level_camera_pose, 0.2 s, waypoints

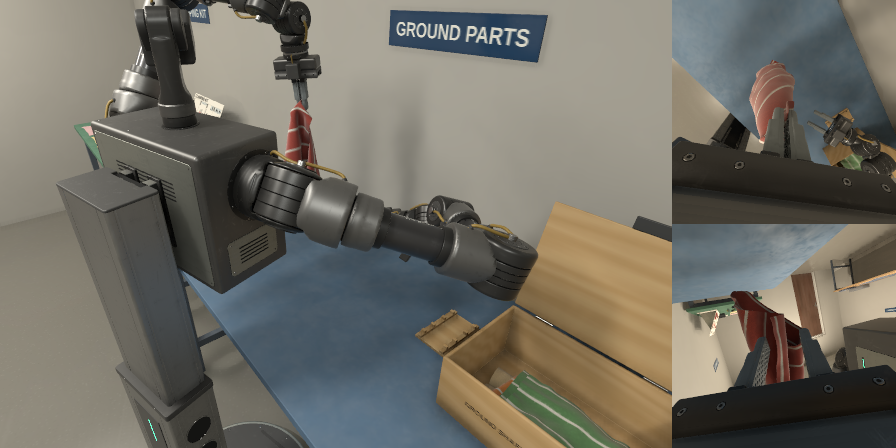R 44 555 953, -86 30 41, -43 -1 -90, 38. L -92 262 1100, 8 99 6, 97 -6 -22, 3. Base. Camera 803, -1 49 87, 100 1 0
R511639488414530541457499410038 L477565525508599506597494478003 B500500500

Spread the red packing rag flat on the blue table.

R508640494408524532467499406041 L477565525508600506598494479000
